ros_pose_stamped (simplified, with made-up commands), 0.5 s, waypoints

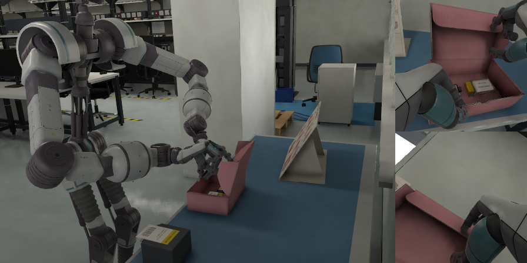R 653 -32 172, 82 6 -56, 56 4 83, 30, tips 21 25 153, 21 96 154, 9 54 93. L 514 76 62, -7 -63 -77, -99 -6 14, 0, tips 23 -51 152, 25 -67 153, 9 -55 78. Base. Camera 1155 -1194 714, -44 85 -30, 90 44 -6
right_pose: {position: {x: 0.6534, y: -0.0322, z: 0.1720}, orientation: {x: 0.602, y: 0.648, z: 0.342, w: 0.317}}
right_gripper: {position: 0.0297}
right_thumb: {thumb_x: 0.0215, thumb_y: 0.0248, thumb_z: 0.1530}
right_index: {index_x: 0.0214, index_y: 0.0956, index_z: 0.1542}
right_middle: {middle_x: 0.0088, middle_y: 0.0541, middle_z: 0.0930}
left_pose: {position: {x: 0.5145, y: 0.0762, z: 0.0616}, orientation: {x: 0.701, y: -0.628, z: 0.198, w: 0.274}}
left_gripper: {position: 0.0000}
left_thumb: {thumb_x: 0.0232, thumb_y: -0.0507, thumb_z: 0.1523}
left_index: {index_x: 0.0248, index_y: -0.0675, index_z: 0.1534}
left_middle: {middle_x: 0.0090, middle_y: -0.0554, middle_z: 0.0784}
base: {forward: 0.0000, left: 0.0000, turn_left: 0.000}

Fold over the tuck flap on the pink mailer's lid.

right_pose: {position: {x: 0.6546, y: -0.0327, z: 0.1700}, orientation: {x: 0.603, y: 0.648, z: 0.340, w: 0.316}}
right_gripper: {position: 0.0263}
right_thumb: {thumb_x: 0.0216, thumb_y: 0.0248, thumb_z: 0.1531}
right_index: {index_x: 0.0224, index_y: 0.0886, index_z: 0.1549}
right_middle: {middle_x: 0.0088, middle_y: 0.0545, middle_z: 0.0926}
left_pose: {position: {x: 0.5124, y: 0.0760, z: 0.0538}, orientation: {x: 0.702, y: -0.628, z: 0.193, w: 0.275}}
left_thumb: {thumb_x: 0.0253, thumb_y: -0.0765, thumb_z: 0.1414}
left_index: {index_x: 0.0298, index_y: -0.0436, index_z: 0.1426}
left_middle: {middle_x: 0.0090, middle_y: -0.0553, middle_z: 0.0784}
base: {forward: -0.0001, left: 0.0000, turn_left: 0.000}
